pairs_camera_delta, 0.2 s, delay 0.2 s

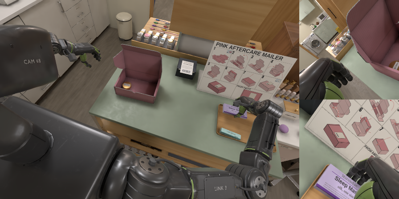R 460 59 774, -4 54 84, 27 -80 53, 51, tips 15 14 124, 21 80 125, 4 80 125, -12 80 121, -27 76 109. L -294 -197 766, 7 43 90, -66 69 -28, 42, tips 15 -19 124, 21 -76 125, 4 -75 125, -13 -75 122, -27 -78 110. Base. Camera 1580, 5 -55 -83

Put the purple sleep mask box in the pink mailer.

R: position x=-97 y=-38 z=-40 rotation rx=+0.2 ry=-0.8 rz=+0.0 grip=-15 thumb thumb_x=+0 thumb_y=+14 thumb_z=-2 index index_x=+0 index_y=-8 index_z=-1 middle middle_x=+0 middle_y=-5 middle_z=-1 ring ring_x=+0 ring_y=-2 ring_z=+0 little little_x=+0 little_y=+0 little_z=+0 | L: position x=+0 y=+0 z=+0 thumb thumb_x=+0 thumb_y=+1 thumb_z=+0 index index_x=+0 index_y=-1 index_z=+0 middle middle_x=+0 middle_y=+1 middle_z=+1 ring ring_x=+0 ring_y=+0 ring_z=+0 little little_x=+0 little_y=+0 little_z=+0 | base forward=+0 left=+0 turn_left=+0.0
